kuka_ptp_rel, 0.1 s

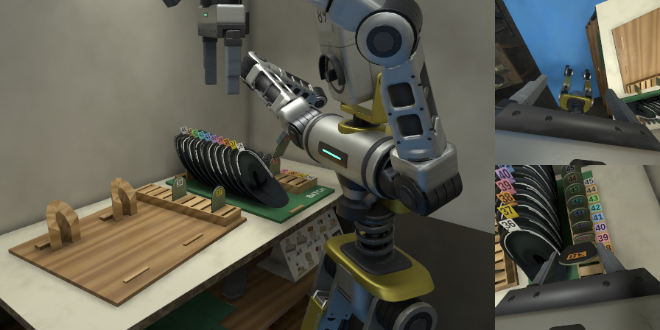R joints 152 56 51 110 99 83 -122, -88 -635 211, 30 -51 -81, -86 -50 0, 69. L joints 156 6 -130 55 157 -111 37, 395 84 532, 0 0 -100, 0 -100 0, 110. Torso joints 459. Base. Camera 618 788 628, -34 -89 -31, -93 36 1

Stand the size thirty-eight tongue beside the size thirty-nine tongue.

R: PTP_REL {A1 -0.58, A2 4.07, A3 1.20, A4 -1.11, A5 3.12, A6 1.27, A7 -1.77}
R: GRIP(59.5)
L: PTP_REL {A1 0.00, A2 -0.06, A3 0.01, A4 -0.12, A5 0.01, A6 -0.08, A7 -0.01}
